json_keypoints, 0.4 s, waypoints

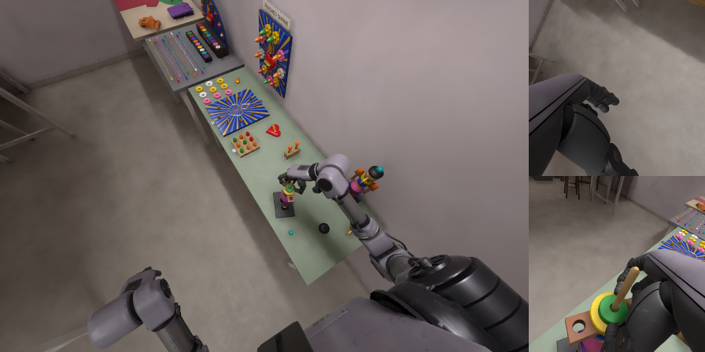R 386 -238 249, -16 27 -95, 91 42 -4, 21, tips 15 21 108, 23 71 110, 5 44 67, -12 42 59, -27 39 54. L 276 329 274, -34 28 -90, -93 1 36, 96, tips 15 12 123, 26 -105 124, 5 -106 125, -16 -106 122, -40 -102 103. Base. Head -28 66. Camera 213 -28 935, 36 -19 -91, -47 -88 0
{"right": {"points": [405.3, -270.3, 363.2, 367.4, -247.2, 249.8, 404.7, -229.8, 248.3], "thumb": [15.1, 20.9, 108.2], "index": [23.0, 70.5, 109.6], "middle": [5.0, 43.6, 67.0], "ring": [-11.6, 42.3, 59.2], "little": [-27.4, 38.8, 54.0]}, "left": {"points": [317.0, 295.9, 381.5, 221.7, 329.8, 294.8, 329.9, 328.2, 252.8], "thumb": [15.0, 12.0, 123.1], "index": [25.9, -105.5, 124.4], "middle": [5.0, -106.2, 125.3], "ring": [-16.1, -106.3, 121.7], "little": [-39.7, -102.0, 103.2]}, "base": [0.0, 0.0, 0.000], "head": [-0.487, 1.150]}

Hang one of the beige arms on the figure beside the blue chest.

{"right": {"points": [441.3, -316.8, 388.1, 403.6, -291.5, 274.2, 451.3, -277.2, 272.5], "thumb": [15.1, 15.4, 108.3], "index": [24.0, 76.3, 109.6], "middle": [5.0, 43.6, 72.2], "ring": [-11.6, 40.6, 64.9], "little": [-27.4, 37.8, 57.7]}, "left": {"points": [317.3, 295.4, 381.5, 222.0, 329.3, 294.7, 330.1, 327.7, 252.8]}, "base": [-0.3, 0.0, 0.000]}
